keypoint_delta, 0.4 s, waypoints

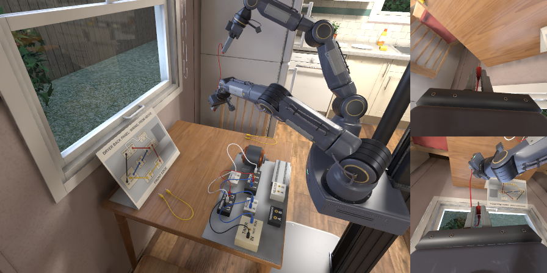R 95 278 1137, -45 89 4, -10 0 -100, 10. L 61 595 1168, -24 80 55, -87 8 -49, 11. Base. Camera 837, 1 56 83, 100 -2 0

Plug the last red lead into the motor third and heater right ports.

R498500501500501489502501509 L498501501510499505492500494 B471500501
